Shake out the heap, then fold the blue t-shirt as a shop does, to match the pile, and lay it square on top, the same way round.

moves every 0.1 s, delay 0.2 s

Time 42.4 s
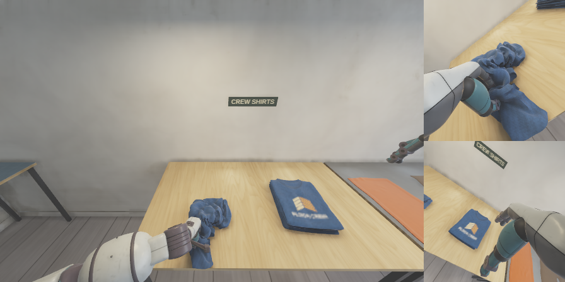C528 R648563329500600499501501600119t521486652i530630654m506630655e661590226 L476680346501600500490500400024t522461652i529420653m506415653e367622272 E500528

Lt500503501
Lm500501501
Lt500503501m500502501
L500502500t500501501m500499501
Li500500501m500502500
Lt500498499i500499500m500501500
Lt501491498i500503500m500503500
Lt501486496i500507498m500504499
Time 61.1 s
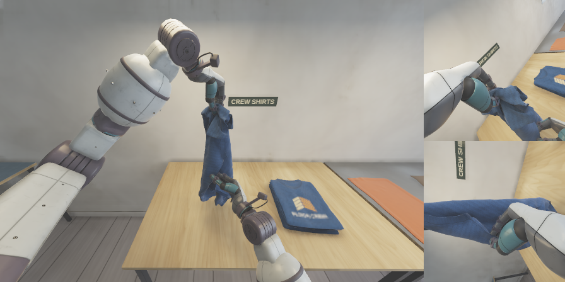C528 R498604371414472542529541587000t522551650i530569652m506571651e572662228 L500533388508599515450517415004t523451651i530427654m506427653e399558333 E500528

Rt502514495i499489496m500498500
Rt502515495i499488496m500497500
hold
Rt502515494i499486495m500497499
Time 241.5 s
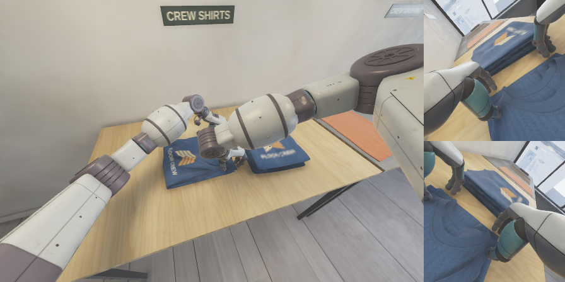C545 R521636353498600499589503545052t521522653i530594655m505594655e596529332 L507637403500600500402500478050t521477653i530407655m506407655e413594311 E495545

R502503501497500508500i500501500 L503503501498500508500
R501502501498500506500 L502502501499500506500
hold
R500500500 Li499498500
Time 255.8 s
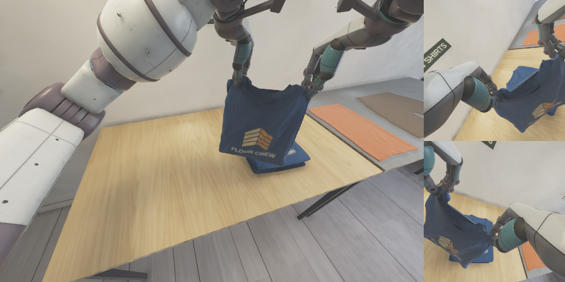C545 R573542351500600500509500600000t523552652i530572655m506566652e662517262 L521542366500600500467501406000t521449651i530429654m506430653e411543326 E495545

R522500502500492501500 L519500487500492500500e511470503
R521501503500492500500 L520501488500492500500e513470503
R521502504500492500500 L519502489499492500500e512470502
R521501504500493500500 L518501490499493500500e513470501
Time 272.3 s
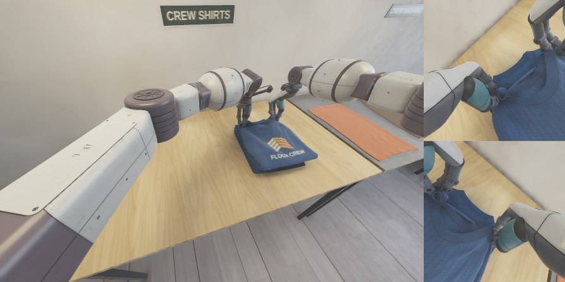C545 R595621426515592464465539585000t523552652i530572655m506566651e623536317 L542621414506592461514460409000t521449651i530429654m506430653e460549330 E495545

R498498503502500501500 L498499504503500500500
R498499503502500501500 L498499503502500500500
R498499503502500501500 L498499503502500500500
R499499502502500501500 L499499503502500500500
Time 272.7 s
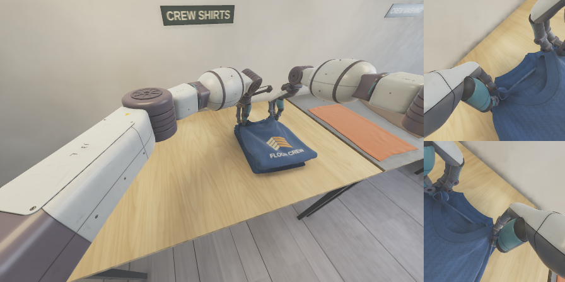C545 R594620427514593467464536586000t523552652i530572655m506566651e624536317 L541620415505593464514464408000t521449651i530429654m506430653e458549330 E495545

R499499502 L499499502
L499500501501500501500
hold
hold
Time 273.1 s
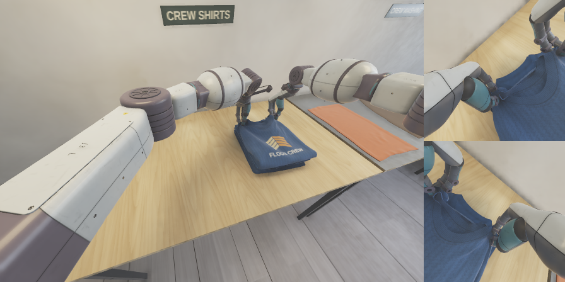C545 R594620428513594468464534587000t523552652i530572655m506566651e624536316 L541620416505594466514466407000t521449651i530429654m506430653e458549331 E495545

L500500500
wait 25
R500500500503500501500t501518493i499483494m500498500 L500500500503500500500t502482493i499512495m500505498
R501499500505500502500t500509497i499489496m500501501 L500500500505500500500t502485494i499511496m500504498
R501499499506500502500t498497501i499497499m500506503e511497491 L499500500506500501500t501490497i499508498m500503499e490495501
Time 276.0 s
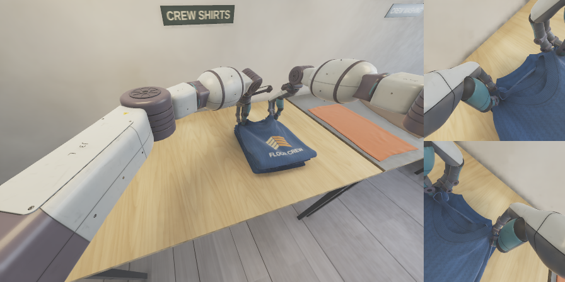C545 R594620428512595471464532588000t523552652i530572655m506566652e625536315 L541620416505595469514468406000t521449651i530429654m506430653e457548330 E495545

R500499499506500502500t498493502i500499500 L500500499506500501500t501500500i500502499m500499500
R500500500506500503500t498488501i500503499m500510502 L500500499506500501500t500509501i500496500m500495501
R501501500505500503500t499493501i500501500m500503501 L500501499506500500500t500507501i500498500m500497501e491504501
R501500500505500503500t500494500i500504500m500504500 L500500500506500500500t500511501i500494501m500494501
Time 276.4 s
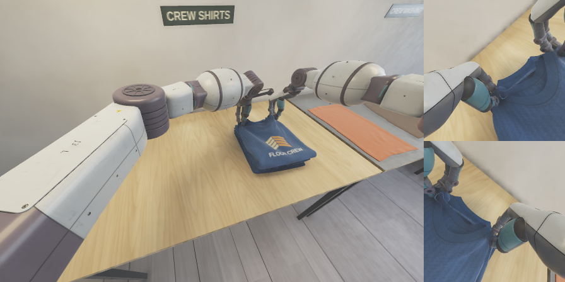C544 R594620428509597478463524590007t521545653i530572655m506572654e630535312 L541620416503597477515476404003t522452652i530428654m506428654e453547331 E495545

R501499500506500502500t500499500i500501500m500501500 L500500499506500501500t500505501i500497501m500498500
R501500499506500502500t501497500i500504500m500504500 L500499499506500501500t500506500i500495500m500495500e494503500
R500500499506500503500t501500500i500501500m500501500 L501499499505500501500t500501500i500499500m500499500
R501500500506500503500t500496500i500504500m500503500 L500501500505500501500t500504500i500496500m500496500
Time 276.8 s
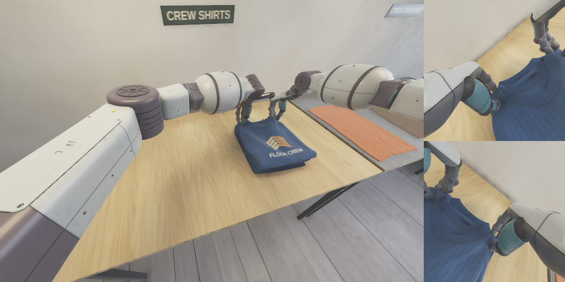C545 R594620428506599487462514591016t521540653i530576655m506577655e634536308 L541620416502599487515486402019t521462653i530423654m506423654e449548331 E495545

R501500501505500502500t500494500i500506500m500505500 L500500501506500501500t500504500i500495500m500495500
R499500504505500502500 L499501505505500500500i500496500
R498501509504500502500t500497500 L498501509505500500500
R498502512504500502500 L497502511504500501500
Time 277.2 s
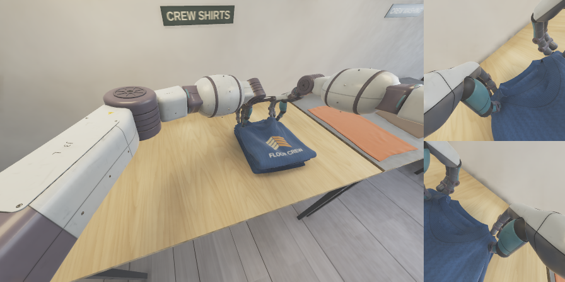C545 R593620430503600495461506592026t521535653i530581655m506581655e638538304 L540620418501600494515494401027t521465653i530418654m506418654e447549331 E495545

R498502513505500502500 L497502512504500501500
R499501512505500502500 L497502512505500501500
R498501511505500502500 L497500511506500501500
R499500511506500502500e499502501 L496500510507500501500
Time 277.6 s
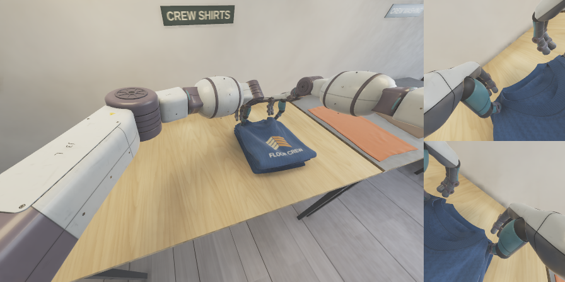C545 R592621435500600501461499592028t521534653i530582655m506582655e636540305 L539621423500600500515500401029t521466653i530418654m506417654e448549331 E495545

R499499511506500503500t500499500m500501500 L495500510507500501500t500501500i500499500
R500495510 L495496510
R501491509i500501500 L495489509t500502500i500498500m500499500
R501480509t500498500i500502500m500501500 L495480507499500499500
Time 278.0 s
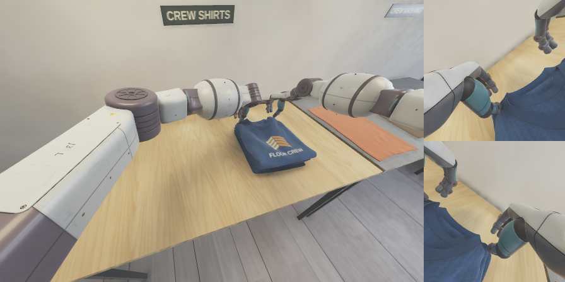C545 R592620440497600508461491592029t521533653i530582655m506583655e635541306 L537620428499600509515509402030t521467653i530418655m506417654e448549331 E495545

R502472507499500499500t500499500i500501500 L494474505498500499500t500502500i500498500m500498500
R504471502498500499500t500498500i500502500m500502500 L495472500498500500500e495483501
R506475496497500499500i500501500 L496474494498500500500i500498500m500498500e492483501
R510477489t500498500i500502500m500502500 L497476486498500500500t500501500e488485501
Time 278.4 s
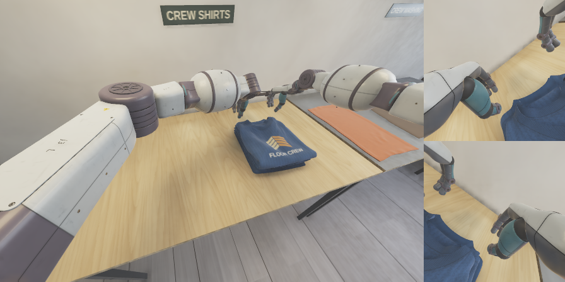C545 R593609442497600506461493592032t521532653i530584655m506584655e634538308 L535608429499600506515506401034t521469653i530415655m506415654e446544332 E495545

R513478483498500499500i500501500 L496478479497500500500t500502500i500498500m500498500e483487500
R515476478498500499500t500498500i500502500m500502500 L496477473497500500500e480486499
R517478473497500499500i500501500m500501500 L495478469497500500500m500498500e479487499
R517479472497500499500t500497500i500502500m500502500e519488477 L496479468497500500500t501502500i500498500e480487498
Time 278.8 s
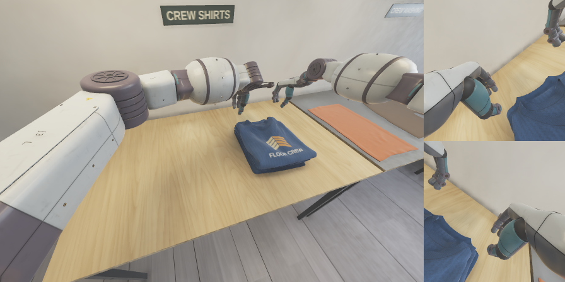C545 R598600436499600504461496592035t521530653i530586655m506586655e640533302 L533600421500600504515504401037t521470653i530413655m506414654e438538332 E495545

R517481473497500499500t501499500i500501500m500501500e518489477 L496482468497500500500m500498500e482488498
R516482475t501498500i500502500m500503500e517492477 L497482470t500502500i500498500e484489498
R515485476i500501500m500501500e516496477 L497484472498500500500t500502500m500498500e486491498
R514484477t500497500i500502500m500502500e515496478 L497485473i500499500e488490498
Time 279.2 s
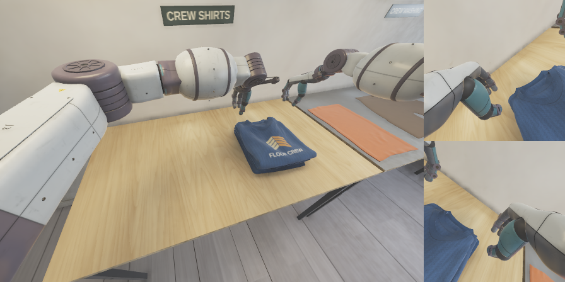C545 R606591424500600501461499592039t521528653i530588655m506588655e648528291 L531591407500600501515501401040t521472653i530412655m506412655e430533331 E495545

R513485477t500499500i500501500 L498486473t500502500i500499500m500498500e490490498
R513487478t500498500i500502500m500502500 L498488475i500498500e491492498
R512488479t500499500m500501500 L498488476t500502500e491494498
R511490481t500498500i500502500m500502500 L499490477m500499500e492493498
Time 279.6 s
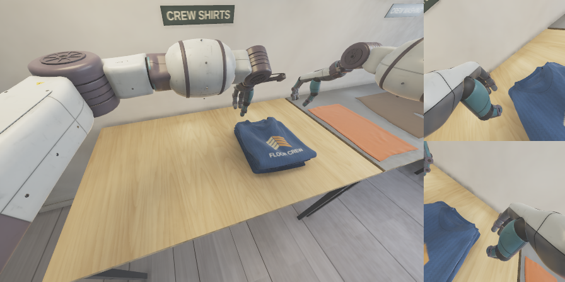C545 R612585414500600501462499592043t521527653i530589655m506590655e655527281 L530585396500600501515501401044t521474653i530410655m506410655e425529330 E495545

R511491482t500499500i500501500m500501500 L499491479t500502500i500499500m500499500
R510492483t500498500i500502500m500502500 L499492481i500499500
R509494484i500501500m500501500 L499493482i500499500m500499500
R509494486i500501500 L499494483i500499500
